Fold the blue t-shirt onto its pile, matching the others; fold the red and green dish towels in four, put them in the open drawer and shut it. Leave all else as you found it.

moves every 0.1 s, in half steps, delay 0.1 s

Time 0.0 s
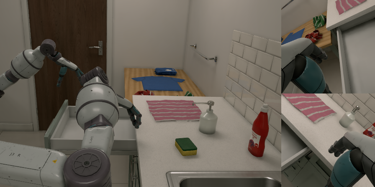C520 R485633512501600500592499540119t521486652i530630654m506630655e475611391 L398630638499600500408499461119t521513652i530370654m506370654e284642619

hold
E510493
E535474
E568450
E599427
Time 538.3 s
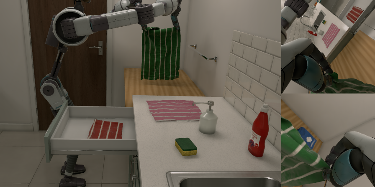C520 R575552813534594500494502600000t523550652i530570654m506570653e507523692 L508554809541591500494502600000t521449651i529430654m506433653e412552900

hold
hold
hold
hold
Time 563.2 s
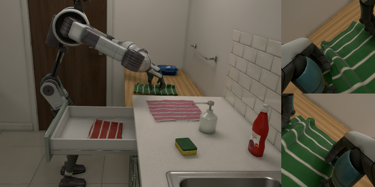C520 R536666753502600501599497513047t521524654i530592655m506592654e493587636 L535668802503600497401503515048t522476653i529408655m506407655e423597884

R496526500500508500500e501512514 L498526502496504502500
R498520500500506500500 L498518502
R500514500 L500512500498500500500
R500512500 L500512500
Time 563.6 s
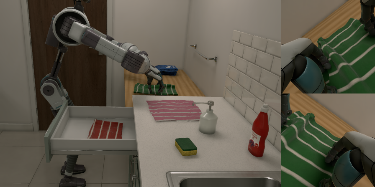C520 R535671754502600501600498508047t521524654i530592655m506592654e493590638 L535673802501600495401502517048t522476653i529408655m506407655e422599884

R500510500 L500512500
R500510500 L500512500
R500510500 L500510500
R500508500
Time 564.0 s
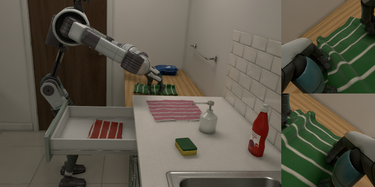C520 R535673754502600501600498508047t521524654i530592655m506592654e492592639 L535675802502600494401502516048t522476653i529408655m506407655e422600883

hold
Rt501499500
hold
L500508500
Rt501498500 Lt500502501
Rt501500500i500499500m500499500 L500510500t500500501i500502500m500502500
R500508500 Lt500497500i500503500
R498508500t501503500i500497500 L496512500t501492499i500506499m500503499
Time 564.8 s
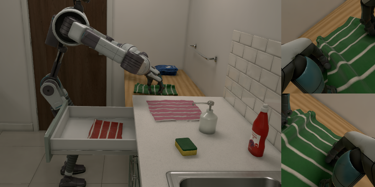C520 R535673754502600501600498508046t521525653i530591655m506591654e492592639 L535675802501600495401502516046t521475653i529409655m506408655e422600883

R496508500t501508499i500494499m500498499 Lt501487498i500508499m500504499
R496508500t502512498i500492498m500496499 L496512500m500504499
R498508500i500493498m500496499 L498510500i500505499m500504499
R500506500500500498500t502508499i500495499m500496500 L498510500t501494499i500504499m500504499
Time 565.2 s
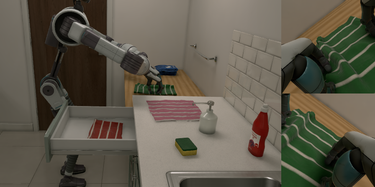C520 R534673754502600501600498508033t521533652i530584653m506589654e492592639 L533675802501600495401502516030t521465652i529417654m506412654e422600883

R498506500t501505500m500497500 L498508500t501495499i500504499m500504500
R496506500t501504500i500497500m500497500 L496508500
R496506500t501504500i500497500m500497500 L496508500t500497500i500502500m500502500
R498506500t501504500i500496500m500497500 L496508500t500497500i500502500m500502500
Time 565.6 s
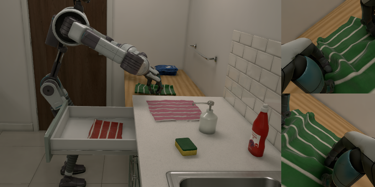C520 R533673754502600501600497508024t522539651i530581653m506585653e492592639 L533676802502600494401502516021t522460651i529421653m506417653e421601883

R498506500t501504500i500496500m500497500 L496508500i500502500m500502500
R496506500t501504500i500496500m500497500 L496508500t501497500i500503500m500503500
R496506500t500504499i500496499m500497500 L496508498
R496506500t500504499i500496499m500497500 L494508498t501498500i500503500m500502500
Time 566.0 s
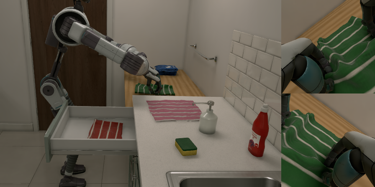C520 R532673754503600501600497508015t522543651i530577653m506581653e492593639 L532676801502600494401503516016t522457651i529423653m506419653e420601884

Rm500497500 Lt500498500m500502500
R496504500i500497500 L494508500t500498500i500503500m500503500
R496504498t501502500 L494508500
R496504498t501502500i500497500m500499500 L494508500t501498500i500503499m500503500
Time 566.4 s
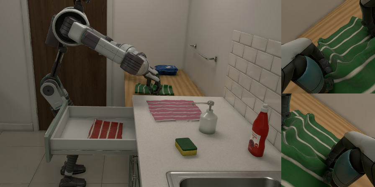C520 R532673754503600501600497508009t522546650i530574653m506578653e492593639 L531676801502600494401503516011t522455650i529425653m506421653e419601884

R496506500t501502500m500498500 L494508500i500503499
R494506500t500502500i500497499 L492510501t501498500i500503499m500502500
R494506500t500502500m500498500
R494506500t500503499i500497499m500498500 L494508500t500499500i500502500m500502500
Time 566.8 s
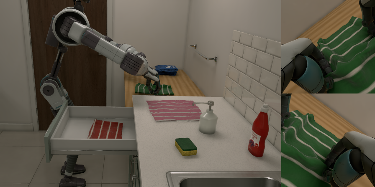C520 R531673754503600501600497508007t522548651i530573653m506576653e492593639 L531676801502600494401503516007t522452650i529427653m506423653e419601884

Rt500502500m500498500 Lt500499500
Ri500497500 Li500502500
Rt500502500m500498500 Lt500498500i500503500
Rt500503499i500496499 Lm500502501
Rm500497500
Rt500504499 L498510500t500497499i500503499m500503500
Li500504499e502496502
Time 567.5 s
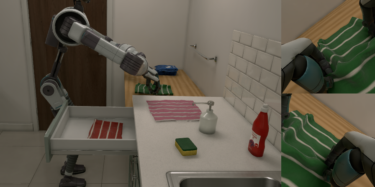C520 R531673754503600501600497508005t522548651i530572653m506576653e492593639 L530676801502600494401503516004t522452651i529429653m506425653e419601884

Ri499496499
Rm500497499 Lm500502500
hold
Ri500496499
Lt501496499
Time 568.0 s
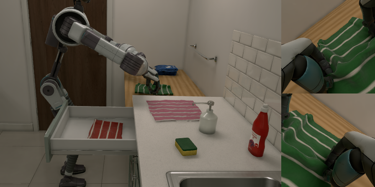C520 R531673754503600501600497508005t522548651i530571653m506575653e492593639 L530676801502600494401503516003t522451651i529429653m506427653e419600885

hold
Rt501505499
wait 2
R498502498e504494502 L498504500
R500496498i500495499 L498498500
R500492500 L498492502m500502500
R500488500t501506498m500496499 L500488502
R500486500 L500484500i500504499
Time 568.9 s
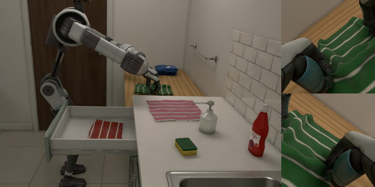C520 R530672754503600501600497508005t522547652i530570654m506575653e492592638 L530675801502600494401503516002t522451651i529430653m506428653e419600885

R500486500 L498484498t500496499
R500480500 L500478500
R500472500i500496498 L500474500m500501500
R500468500 L500468500t501495499
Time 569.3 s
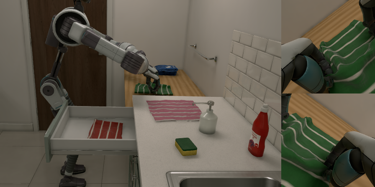C520 R530669754503600501600497508004t522548652i530570654m505574654e492591638 L530671801502600494401503516002t522451651i529430653m506429653e419599886

R500468500e506480500 L498468500i500504499
R500468500 L498468500
R500470500 L500470500t501495499i500505499m500501500
R498484500 L500484500
